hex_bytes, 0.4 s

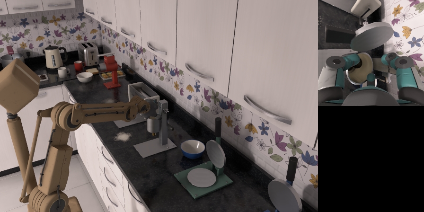R -39 847 1535, 33 59 74, 91 -40 -9, 56, tips 0 -38 119, 32 18 119, -35 20 119. Camera 1098, 0 47 88, 100 1 0

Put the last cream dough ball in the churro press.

8438017088008008008358007E68088008008007E280E7FD
